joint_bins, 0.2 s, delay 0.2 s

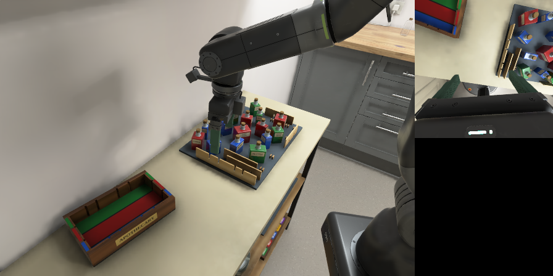R joints 16 27 91 0 62 -6, 468 -186 220, 0 1 -100, -19 -98 -1, 110. Torso joints 470. Base. Camera 432 375 638, 10 -79 -61, -99 -16 4

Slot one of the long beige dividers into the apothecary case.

140 140 131 127 114 133 108 128 128 128 128
